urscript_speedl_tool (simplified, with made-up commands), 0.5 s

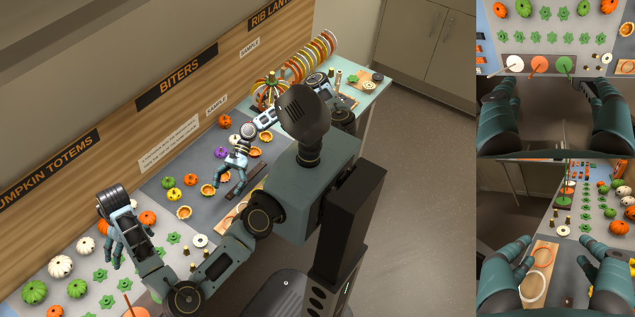R -64 1363 1057, -37 50 -78, -90 0 43, 69, tips 19 -43 131, 19 43 132, -19 43 131, -19 -43 131. L -327 1174 708, 0 100 0, 62 0 78, 112, tips 19 66 131, 19 -66 131, -19 -66 131, -19 66 131. Base. Camera 1514, -1 75 66, 100 2 0

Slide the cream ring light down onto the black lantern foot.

right: speedl(in_tool([0.001, 0.000, 0.001, 0.00, -0.01, 0.00]), a=5)
right: rq_move(96)
right: set_thumb([0.000, 0.000, 0.000])
right: set_index([0.000, 0.000, 0.000])
right: set_middle([0.000, 0.000, 0.000])
right: set_ring([0.000, 0.000, 0.000])
left: speedl(in_tool([0.000, -0.002, 0.001, 0.00, 0.00, 0.00]), a=5)
left: rq_move(0)
left: set_thumb([0.000, 0.000, 0.000])
left: set_index([0.000, 0.000, 0.000])
left: set_middle([0.000, 0.000, 0.000])
left: set_ring([0.000, 0.000, 0.000])
set_base([0.005, 0.221, -0.021])
